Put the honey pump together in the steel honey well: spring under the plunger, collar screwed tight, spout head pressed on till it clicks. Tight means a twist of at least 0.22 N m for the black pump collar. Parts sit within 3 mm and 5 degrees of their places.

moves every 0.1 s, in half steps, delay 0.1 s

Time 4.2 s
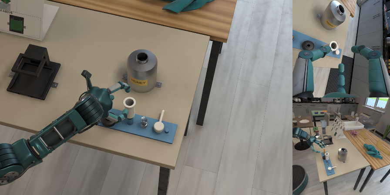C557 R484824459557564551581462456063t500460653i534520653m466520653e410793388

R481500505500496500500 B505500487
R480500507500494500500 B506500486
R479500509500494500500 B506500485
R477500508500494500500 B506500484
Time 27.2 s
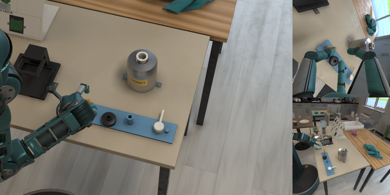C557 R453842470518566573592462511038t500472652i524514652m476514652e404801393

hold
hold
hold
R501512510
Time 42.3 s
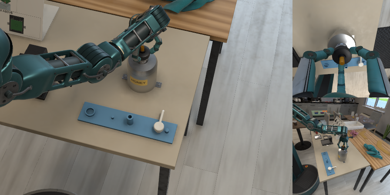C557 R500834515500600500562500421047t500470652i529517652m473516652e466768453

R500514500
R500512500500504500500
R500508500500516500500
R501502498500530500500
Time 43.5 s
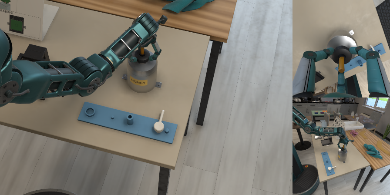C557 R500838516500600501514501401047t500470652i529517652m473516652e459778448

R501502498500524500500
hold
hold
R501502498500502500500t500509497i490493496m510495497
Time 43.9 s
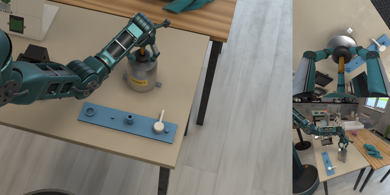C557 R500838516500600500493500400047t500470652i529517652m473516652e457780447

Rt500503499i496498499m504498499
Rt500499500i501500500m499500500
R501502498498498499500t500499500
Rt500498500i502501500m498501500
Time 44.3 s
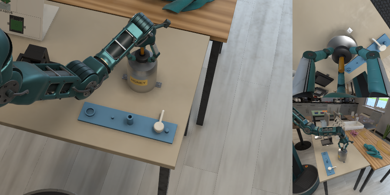C557 R500838516500600500492500400049t500469652i529517652m472516652e456780447

R500502500500498500500t500498500i502501500m498501500
R495500502t500493500i505503500m495503500
R487498502t500488500i509505500m490506500
R474498501t500484500i513508500m486508500
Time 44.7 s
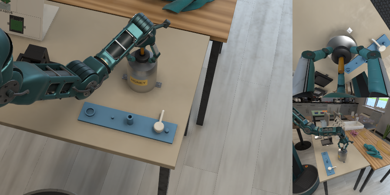C557 R500838515500600500493500400055t500465653i532518652m469518652e456781447

R460500498t500483500i516509500m484509500
R447500500500496500500t500482500i517510500m484509500
R438500504500492500500t500486500i514508500m488507500
R436502517500492500500i509505500
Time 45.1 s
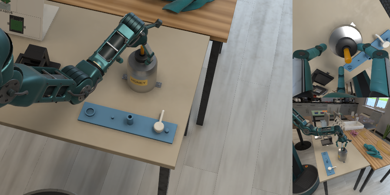C557 R492838516500600500494500400095t500445653i549529653m453527652e451785445

R439502530500490500500i504503500
R459500548501490503500
R488498567502488501500i493496502
R527498570504486497500i491495502
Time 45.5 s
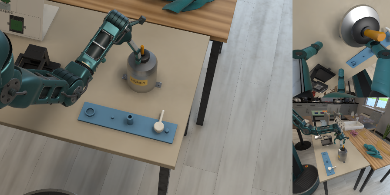C557 R479839519499600499499499400117t500437653i565537651m446531652e446786447

R563502560504482497500i497498500
R572508515499484502500
R568504472501488503500i508504499
R542500437502490501500i509505499
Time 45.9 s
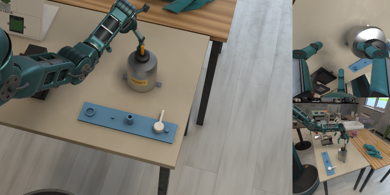C557 R487839530501600499507499400105t500436653i549528653m446531652e453775456

R511498423502490501500i509505499
R476500429499492502500i504502499
R451502452500492500500i500500499
R442504481500492500500i498499500
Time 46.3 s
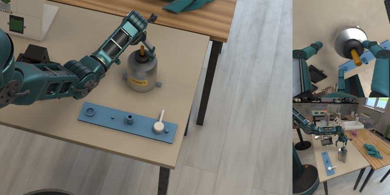C557 R491838516500600500515500401114t500436653i561535652m446531652e453783447

R444504510499492502500i496498501
R458502538499490502500i493496502
R478500559500488500500i490494503
R514498574503486499500i489493503
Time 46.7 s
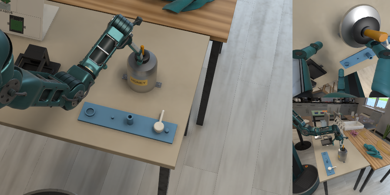C557 R479839514500600499519499402117t500437653i565537650m446531652e446787444

R546502574503482499500i495497501
R567508533500484500500i504502500
R568506490501486503500i507504500
R552500449503490504500i509505499
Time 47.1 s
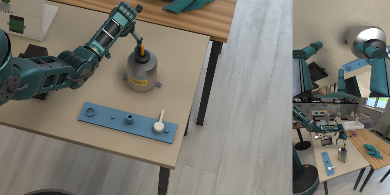C557 R484839527501600499528499404104t500436653i548527653m446531652e453777454

R528498426502492501500i509505499
R494500421499492502500i505503499
R465498439500492500500i499500500
R446502470498492499500i498499500
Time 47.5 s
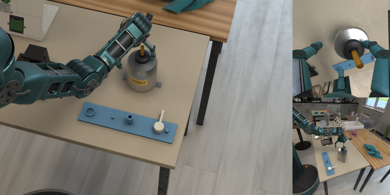C557 R492840516500600500535500406114t500436653i560535652m446531652e455782447

R441504499498492499500i496498500
R451502530499492502500i494496501
R469500556502490501500i491495501
R500498573503486499500i491495501
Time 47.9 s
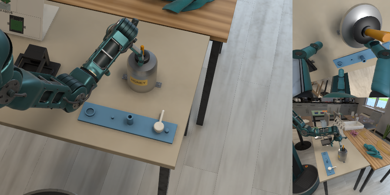C557 R479840510500600499539499408115t500437653i562536651m446531652e448788442

R532502570500482500500
R557504541500486500500i505503500
R567504508502490501500i509505500
R548500488502494501500i510506500
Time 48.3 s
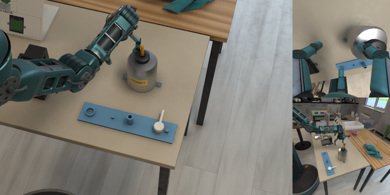C557 R482840523501600499547499412104t500436653i547527652m446531652e453778453

R521496487i510506499
Ri508505499
hold
hold
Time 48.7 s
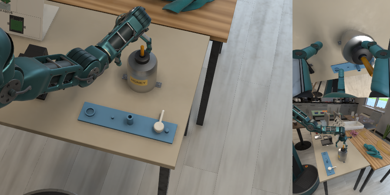C557 R488840522500600500550500414113t500436653i560534652m446531652e457775454

R512500479i499499500
R522500457500500500500i498499500
R512500445i496498501
R500500447i494497501
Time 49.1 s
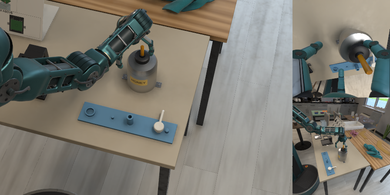C557 R490840518500600500551500414115t500437653i562536651m446531652e458777451

R514500467i493496501
R539500492i493496501
R547500515500492500500i497498500
R542502528500480500500
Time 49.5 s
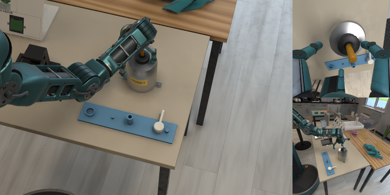C557 R493840510500600500550500414111t500437653i557533652m446531652e459780446

R533498527500480500500
R515496515500490500500
R503498504
hold
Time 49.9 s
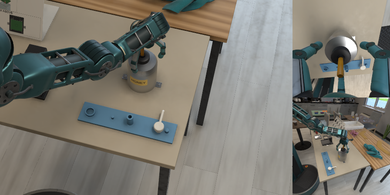C557 R501840515500600500560500420110t500436653i555532652m446531652e468766454

hold
R484500505500514500500
R465500506500526500500
R456500501500518500500
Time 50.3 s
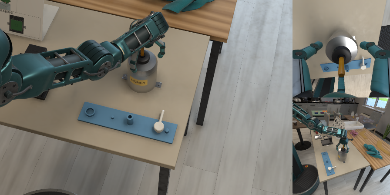C557 R499840516500600500557500418110t500436653i555532652m446531652e466768454

R457500490
R463500472
R472502457
R499502461i494496501
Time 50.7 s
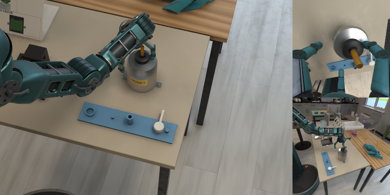C557 R491840513501600500550500413114t500436653i560535652m446531652e457780447

R527500476i492496501
R528498491i496498501
R517502503i499500500
R518502517500494500500
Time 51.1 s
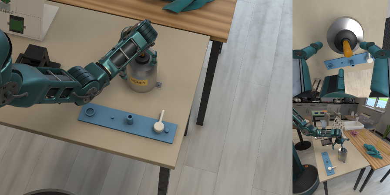C557 R493840507500600500550500413109t500437653i554531652m446531652e457782444

R526500531500486500500
R532500536500484500500
R530498533500486500500
R515498518500492500500
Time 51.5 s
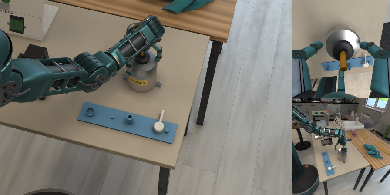C557 R498841512500600500556500417109t500436653i554531652m446531652e464772451

hold
hold
R499498497501502498500t500501500i499499500m501499500
R499500497500504500500t500507500i494496500m506496500
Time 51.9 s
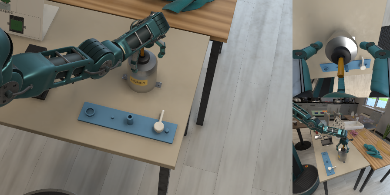C557 R501840515500600500560500420109t500436653i554531652m446531652e468766455

R500502500500500500500t500512500i489494500m511494500
R500500500500496500500i489494500m511494500
R500500500t500507500i489494500m511494500
Rt500504500i490494500m511494500
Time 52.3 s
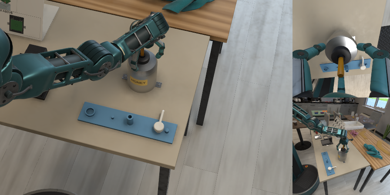C557 R500840515500600500560500420089t500447653i546526652m454526652e467767454

Rt500504500i490494500m510494500
Rt500507500i490494500m510494500
Rt500512500i490494500m510494500
Rt500512500i490494500m510494500
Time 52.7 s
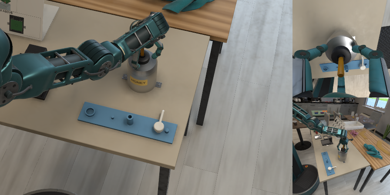C557 R500840515500600500560500420071t500451653i536521652m465520652e467766454

Rt500512500i490494500m509495500
R500500500500504500500t500513500i501500500m499500500
R497500501500524500500t500501499i497498499m503498499
R497502501500544500500t500504498i490494496m511494496
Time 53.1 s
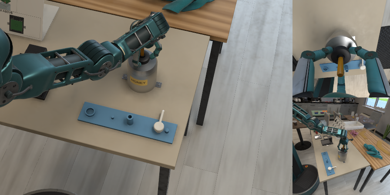C557 R501840515500600500559500419049t500466653i528516653m472516653e467767454

R500500500500554500500t500509495i480489492m520489492
R500500500500556500500t500515494i476487489m523487489
R500500500500556500500t500514495m522488490
R500498500500556500500m522488490
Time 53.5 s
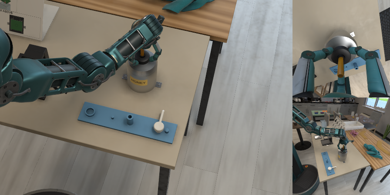C557 R500840515500600500526500403047t500468651i527516653m473516653e461776449

R500498500501556498500m522488490
R500498500501556498500i478488490m522488490
R500498500500556500500i478488490m522488490
R500498500500552500500
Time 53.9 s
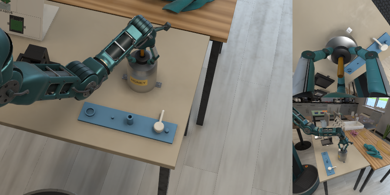C557 R500840515500600500483500401047t500468651i527516652m473516652e455781447

R500498500501532498500
Ri477488490m523489490
R500498500500502500500t500512496i477488490m523489490
Ri478488490m523489490
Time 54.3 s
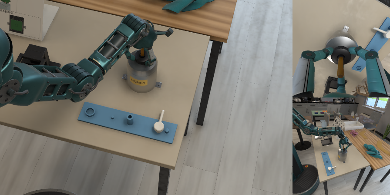C557 R500840515500600500460500408047t500468651i527516652m473516652e453783447

Rt500509497i483491493m518491493
R500498500500504500500t500503499i494497498m506497498
Rt500499500i501500500m499500500
Rt500499500
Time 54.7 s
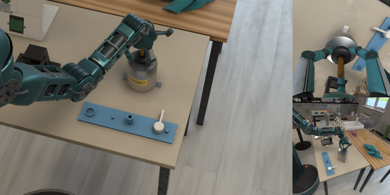C557 R500840515500600500459500409047t500468651i528516653m473516653e453783447

R500498500500498500500t500498500i501501500m499501500
Rt500498500i502501500m499501500
R499500497500494500500t500494500i506503500m494503500
R499502497500472500500m494504500
